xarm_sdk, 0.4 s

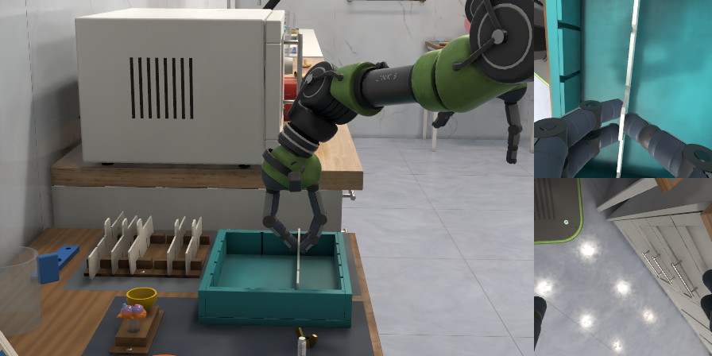R 195 -212 191, 34 3 -94, 94 8 34, 126, tips 0 -75 146, 12 74 147, -12 74 147. L 285 206 80, -9 -6 -99, 80 60 -11, 0, tips 0 7 144, 12 -7 146, -12 -7 146. Base. Camera -377 1083 470, 62 -74 -25, -77 -64 1
right.set_servo_cartesian([194.6, -211.6, 191.4, 160.2, -0.1, 94.9])
right.set_gripper_position(850)
right.move_thumb(0.0, -74.9, 145.6)
right.move_index(11.5, 73.7, 146.7)
right.move_middle(-11.5, 73.7, 146.7)
left.set_servo_cartesian([285.4, 205.9, 80.0, -173.8, -0.4, 126.8])
left.set_gripper_position(0)
left.move_thumb(0.0, 7.1, 144.0)
left.move_index(11.5, -7.1, 145.8)
left.move_middle(-11.5, -7.1, 145.8)
base.move(0.0, 0.0, 0.0)

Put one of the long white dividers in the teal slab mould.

right.set_servo_cartesian([194.8, -211.6, 191.4, 160.2, -0.2, 94.9])
right.move_index(11.5, 73.6, 146.7)
right.move_middle(-11.5, 73.6, 146.7)
left.set_servo_cartesian([285.3, 206.0, 68.7, -173.8, -0.4, 126.8])
left.move_thumb(0.0, -9.9, 134.6)
left.move_index(11.5, 7.8, 138.9)
left.move_middle(-11.5, 7.8, 138.9)
base.move(0.1, -0.2, 0.0)
